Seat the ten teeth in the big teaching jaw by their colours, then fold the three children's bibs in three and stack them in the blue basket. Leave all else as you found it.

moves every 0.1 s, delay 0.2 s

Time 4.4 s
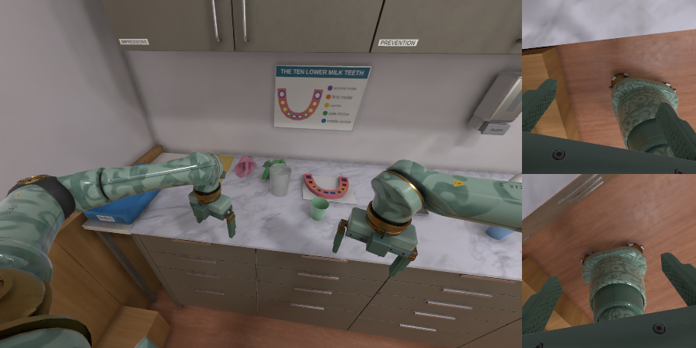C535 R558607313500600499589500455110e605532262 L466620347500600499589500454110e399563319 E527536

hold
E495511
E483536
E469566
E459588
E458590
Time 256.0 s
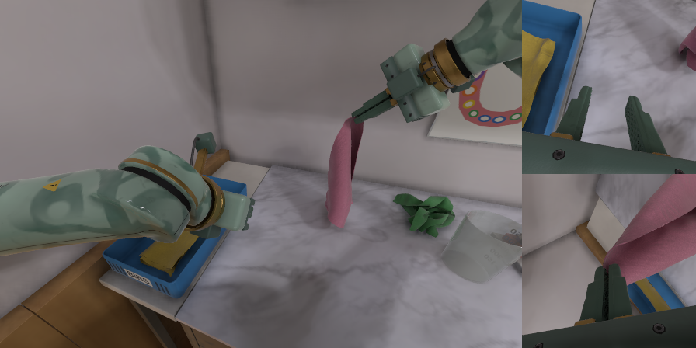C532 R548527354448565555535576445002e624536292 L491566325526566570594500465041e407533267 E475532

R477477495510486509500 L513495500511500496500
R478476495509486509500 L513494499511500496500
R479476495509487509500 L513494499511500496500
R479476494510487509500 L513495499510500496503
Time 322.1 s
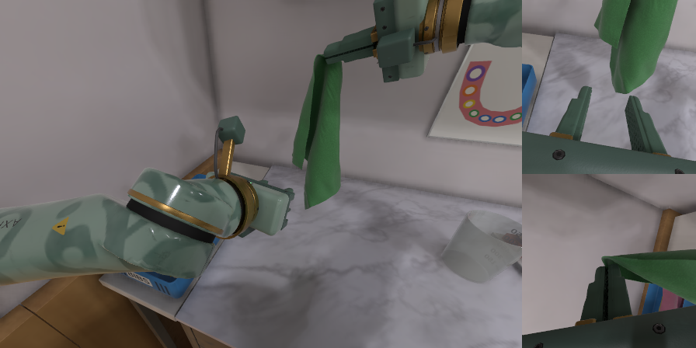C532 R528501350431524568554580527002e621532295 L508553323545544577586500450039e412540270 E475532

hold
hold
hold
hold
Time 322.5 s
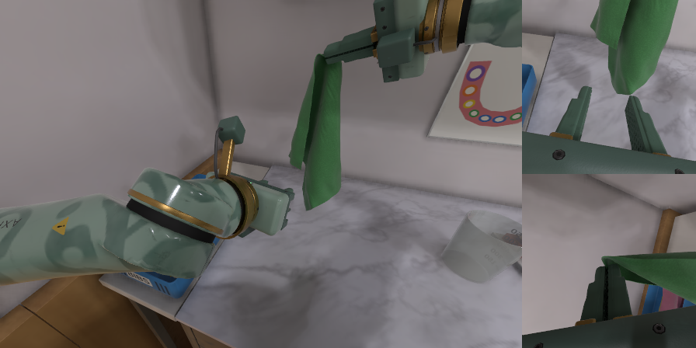C532 R528501350431524568554580527002e621532295 L508553323545544577586500450039e412540270 E475532

hold
hold
hold
hold
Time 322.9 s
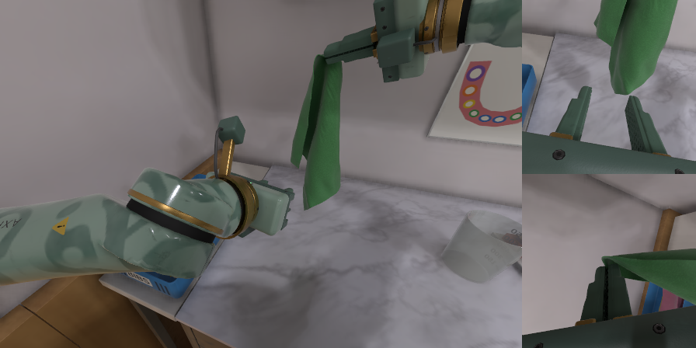C532 R528501350431524568554580527002e621532295 L508553323545544577586500450039e412540270 E475532

hold
hold
hold
hold
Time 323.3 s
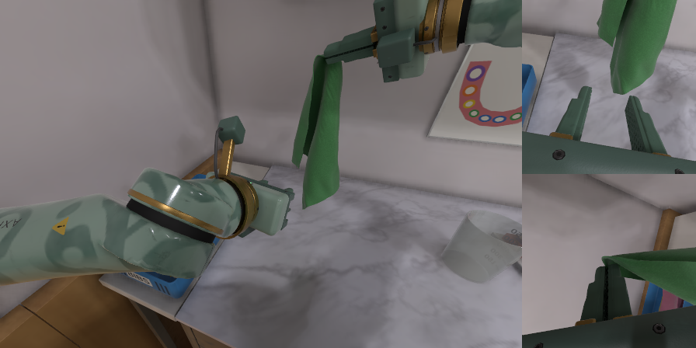C532 R528501350431524568554580527002e621532295 L508553323545544577586500450039e412540270 E475532

hold
hold
hold
hold
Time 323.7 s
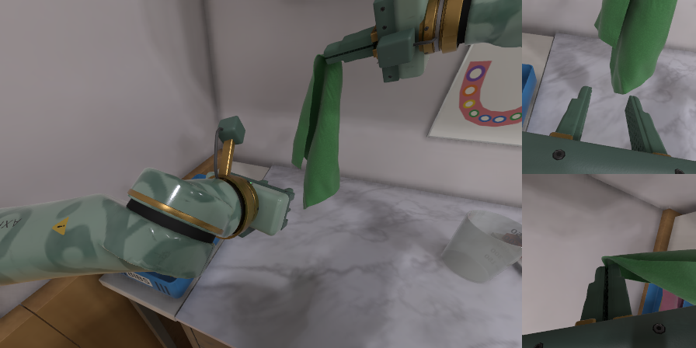C532 R528501350431524568554580527002e621532295 L508553323545544577586500450039e412540270 E475532

hold
hold
hold
hold
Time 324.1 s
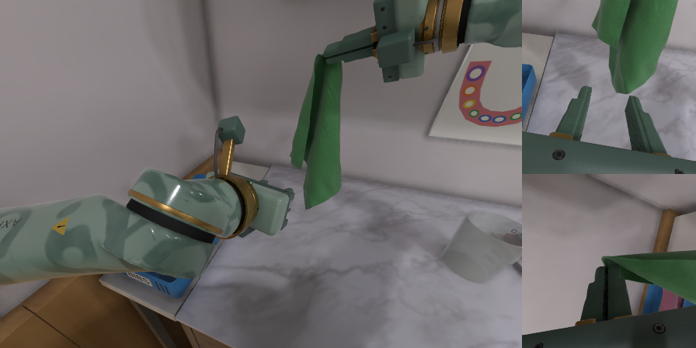C532 R528501350431524568554580527002e621532295 L508553323545544577586500450039e412540270 E475532

hold
hold
hold
hold
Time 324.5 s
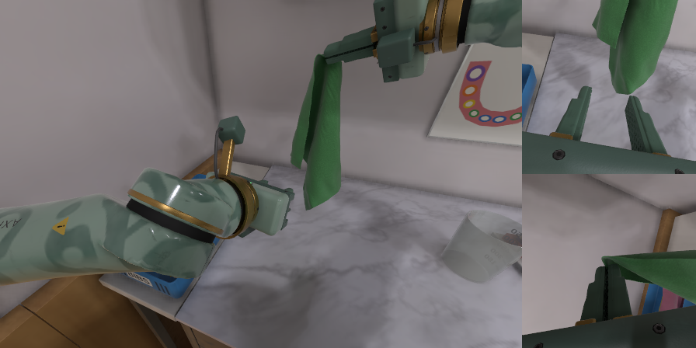C532 R528501350431524568554580527002e621532295 L508553323545544577586500450039e412540270 E475532

hold
hold
hold
hold
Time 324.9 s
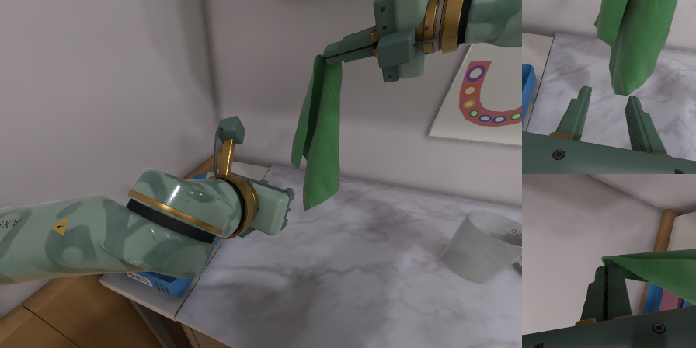C532 R528501350431524568554580527002e621532295 L508553323545544577586500450039e412540270 E475532

hold
hold
hold
hold
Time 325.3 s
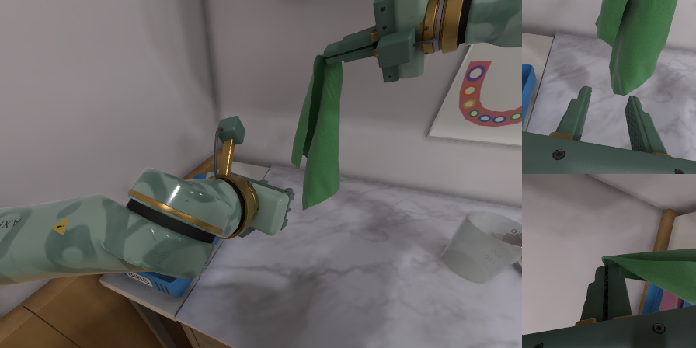C532 R528501350431524568554580527002e621532295 L508553323545544577586500450039e412540270 E475532

hold
hold
hold
hold
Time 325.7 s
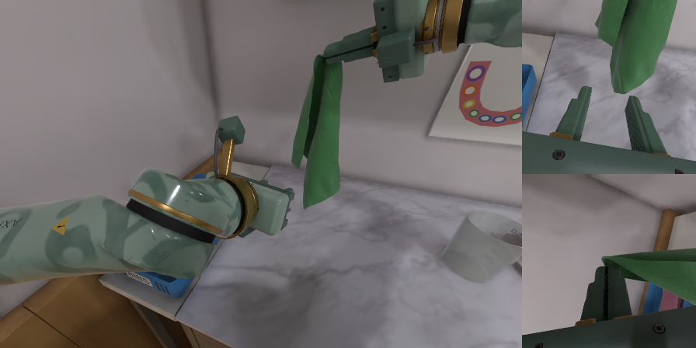C532 R528501350431524568554580527002e621532295 L508553323545544577586500450039e412540270 E475532

hold
hold
hold
hold
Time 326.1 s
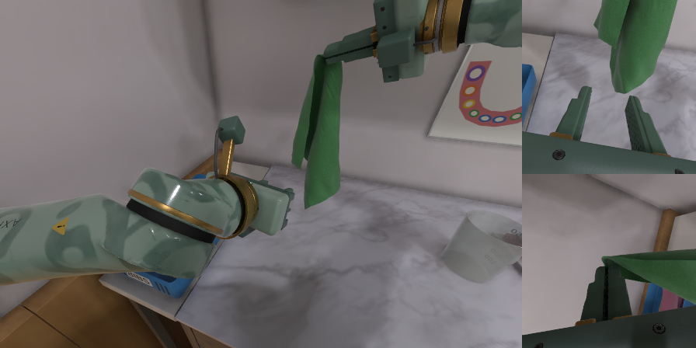C532 R528501350431524568554580527002e621532295 L508553323545544577586500450039e412540270 E475532

hold
hold
hold
hold
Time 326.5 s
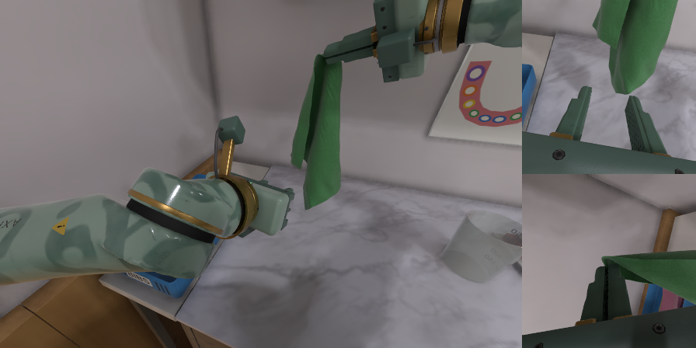C532 R528501350431524568554580527002e621532295 L508553323545544577586500450039e412540270 E475532

hold
hold
hold
hold
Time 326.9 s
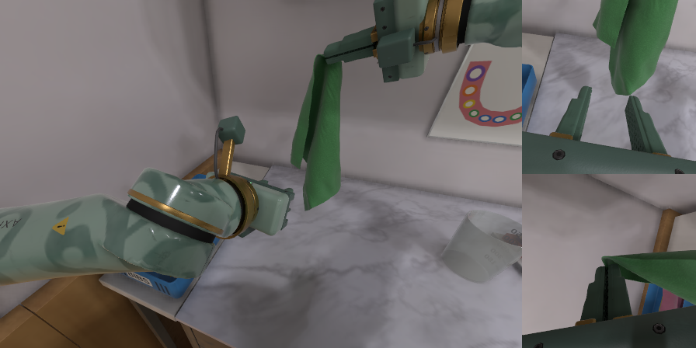C532 R528501350431524568554580527002e621532295 L508553323545544577586500450039e412540270 E475532

hold
hold
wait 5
L503499505501498500500
L507499511501495500497
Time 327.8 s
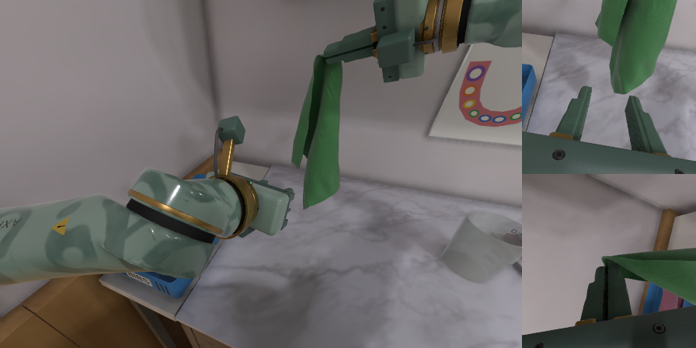C532 R528501350431524568554580527002e621532295 L508553323545544577586500450039e412540270 E475532

R501500499 L511499517502491499500
L512498521502489499500
L513498522503489499500
L513498523503489499495
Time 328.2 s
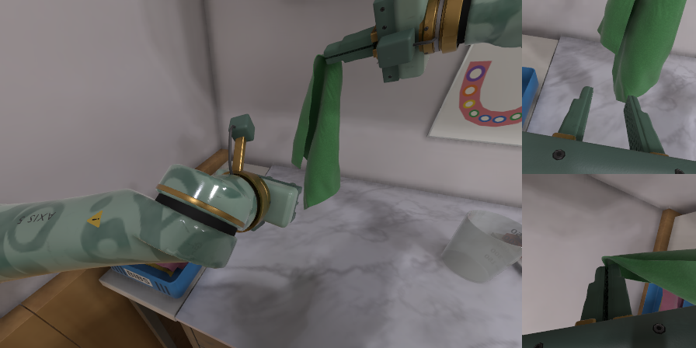C532 R528501350431524568554580527002e621532295 L511553329538542582591500458036e421539274 E475532

L513499523502488499500
L513499522502488499500
L511498518502490499500
L508498513502493500500
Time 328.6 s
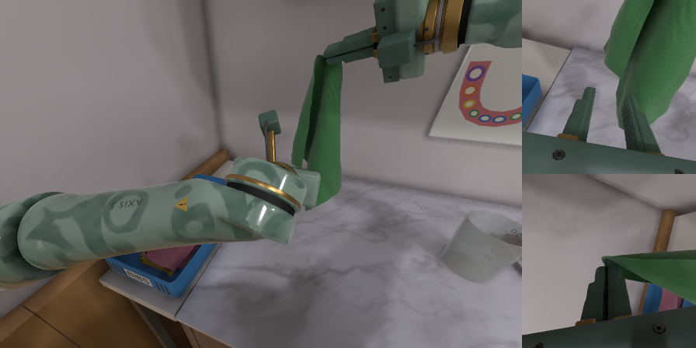C532 R528501350431524568554580527002e621532295 L517553339524540589596500474031e435540278 E475532

L504499507
hold
hold
hold
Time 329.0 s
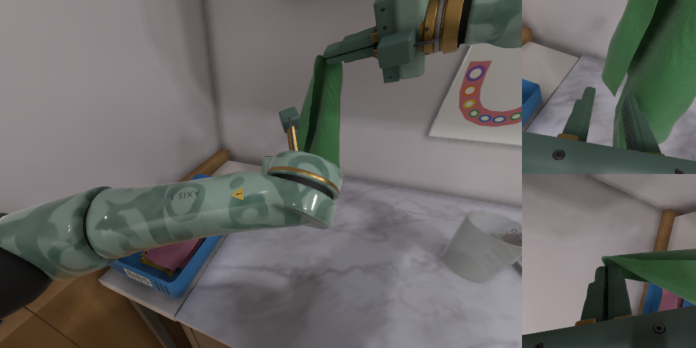C532 R528501350431524568554580527002e621532295 L520552344516538591598501482031e440540278 E475532

hold
L502501502
L505503506e506498500
L506505510
L504506512
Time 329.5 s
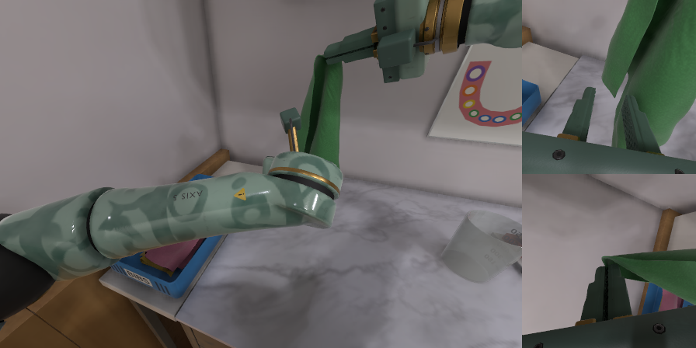C532 R528501350431524568554580527002e621532295 L520553345517538591598500482031e441540278 E475532

L503507514
L502506514
L502504512
L501503509
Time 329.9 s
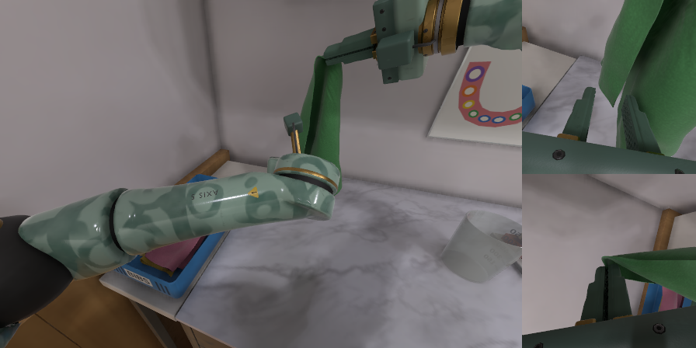C532 R528501350431524568554580527002e621532294 L522556351517538591598500482031e444541279 E475532

hold
L500500501
hold
hold
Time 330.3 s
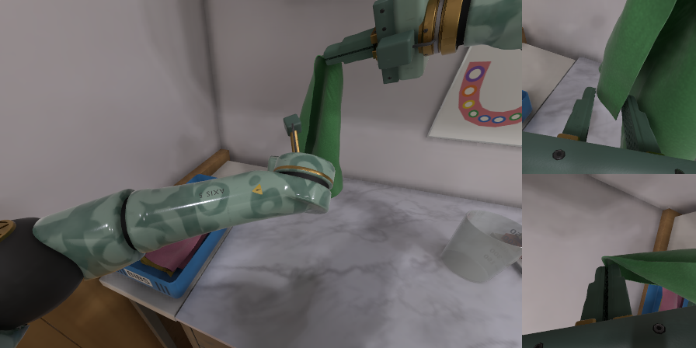C532 R528501350431524568554580527002e621532294 L522557354517538591598501482031e446542279 E475532

hold
hold
hold
hold
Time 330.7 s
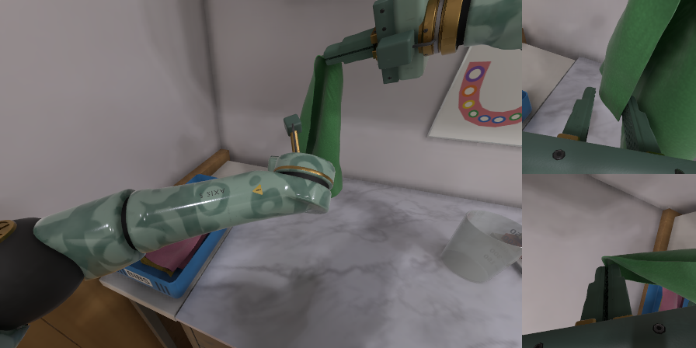C532 R528501350431524568554580527002e621532295 L522557354517538591598501482031e446542279 E475532

hold
hold
hold
hold
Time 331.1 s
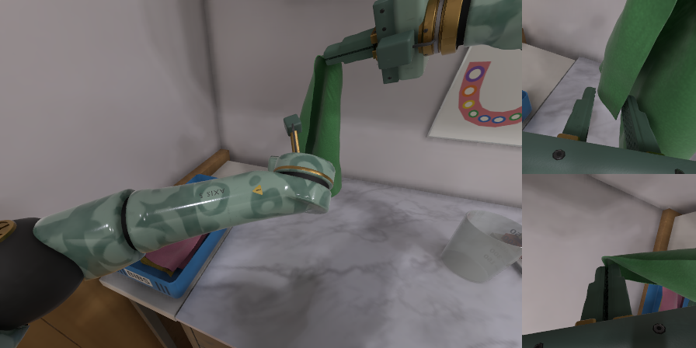C532 R528501350431524568554580527002e621532295 L522557354517538591598501482031e446542279 E475532

hold
hold
hold
hold
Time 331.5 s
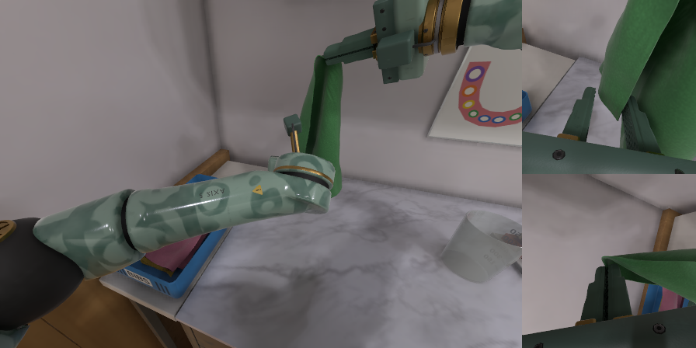C532 R528501350431524568554580527002e621532295 L522557354517538591598501482031e446542279 E475532

hold
hold
L500500501
L499501502500500500496
hold
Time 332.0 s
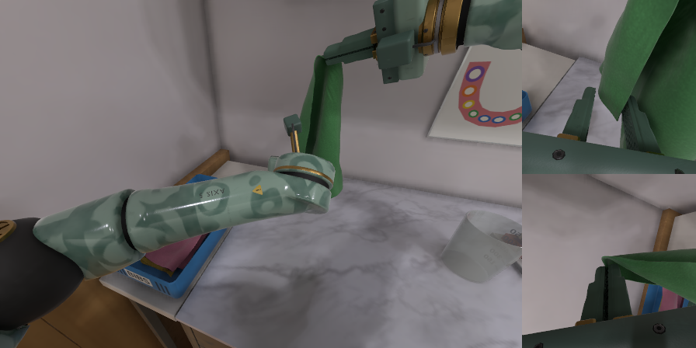C532 R528501350431524568554580527002e621532295 L522557355517538591598501482031e446542279 E475532

L500499500500500500496
hold
L500499499500500500496
hold
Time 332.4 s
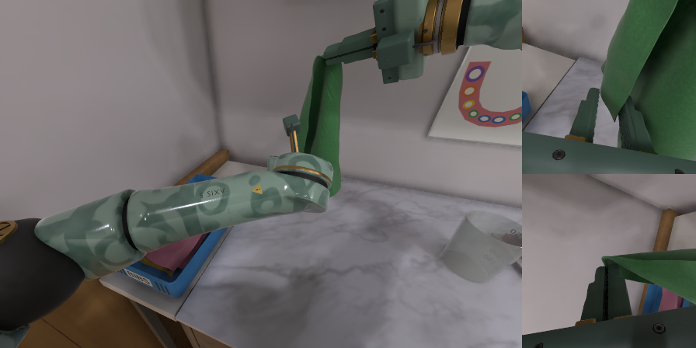C532 R528501350431524568554580527002e621532295 L522557355517538591598500482023e446542279 E475532

L500500500500500500496
hold
L500499499500500500496
hold
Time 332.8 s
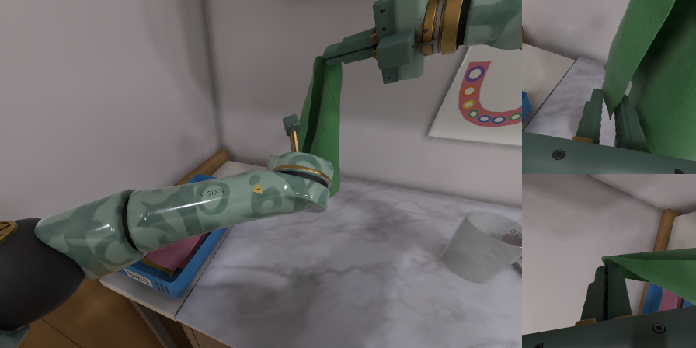C532 R528501350431524568554580527002e621532295 L522558355517538591598500482015e446542279 E475532

L499499499500500500497
hold
L500500500500500500497
hold
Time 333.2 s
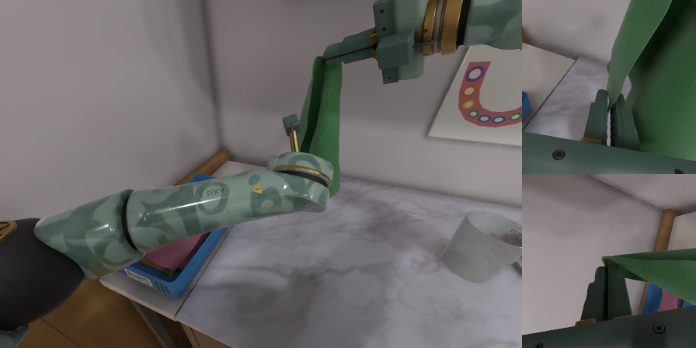C532 R528501350431524568554580527002e621532295 L522557355517538591598500482006e446542279 E475532

L501499499
hold
L500499499
L500500499500500500505
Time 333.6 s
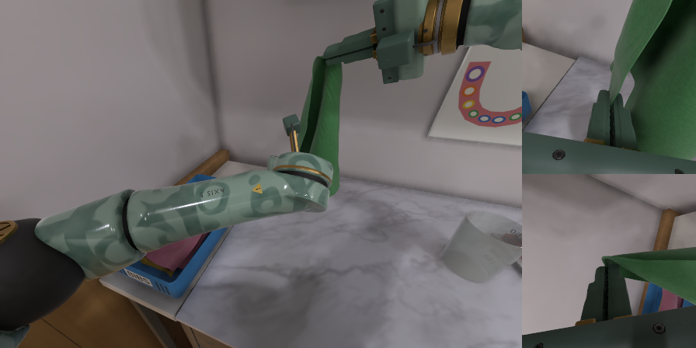C532 R528501350431524568554580527002e621532295 L522557355517538591598500482002e446542279 E475532

hold
hold
L500499500
hold
hold
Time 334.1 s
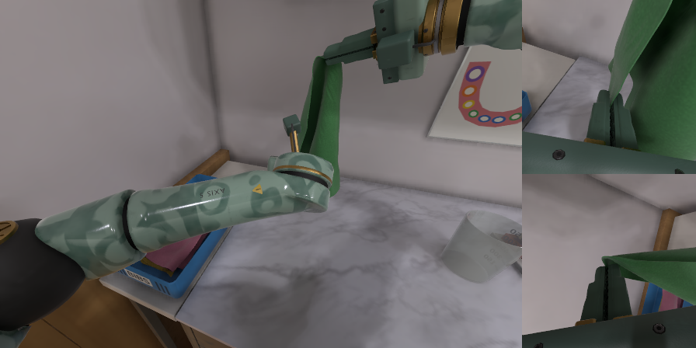C532 R528501350431524568554580527002e621532295 L522558355517538591598500482002e446542279 E475532

hold
hold
hold
hold
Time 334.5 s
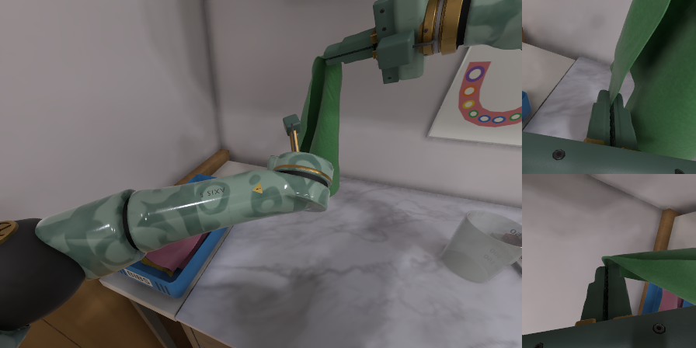C532 R528501350431524568554580527002e621532295 L522558355517538591598500482002e446542279 E475532

hold
hold
hold
hold
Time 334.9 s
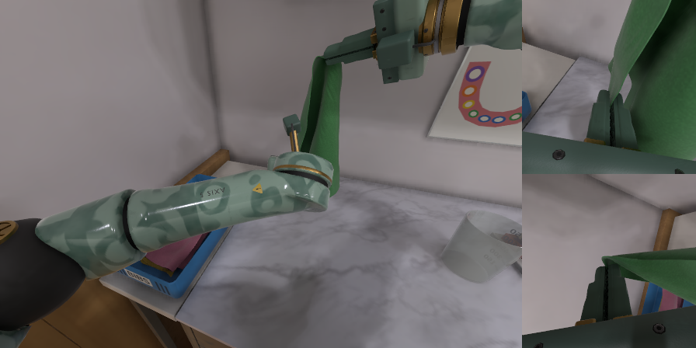C532 R528501350431524568554580527002e621532295 L522558355517538591598500482002e446542279 E475532

hold
hold
hold
hold
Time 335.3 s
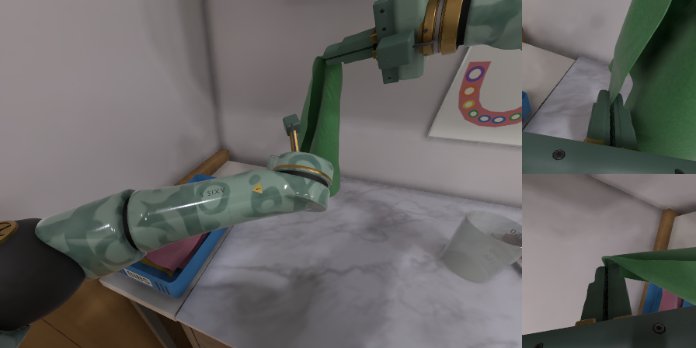C532 R528501350431524568554580527002e621532295 L522558355517538591598500482002e446542279 E475532

hold
hold
hold
hold
hold
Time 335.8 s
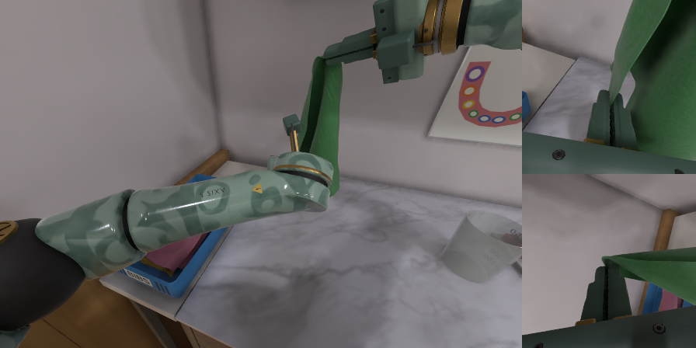C532 R528501350431524568554580527002e621532295 L522558355517538591598500482002e446542279 E475532

R498500501497500502500 L496495496499499503500
R497501503494501504500 L492491493498498507500
R495503505491502507500 L488487491496497511500e501481499
R494504506489502510500 L486484489495497514500e502476498
R493504507488502511500 L485483487494496515500
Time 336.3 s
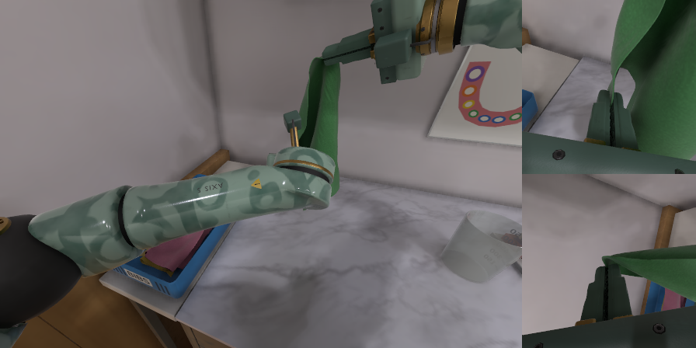C532 R527502351430525567551583521002e621531296 L520555353513541590598507483002e446538279 E475532

R493504507488502510500 L484482487494496515500
R493504507488502510500 L484482488494496516500
R493504506488502511500 L483482488494496516500
R493504506488502511500 L484482487494496516500
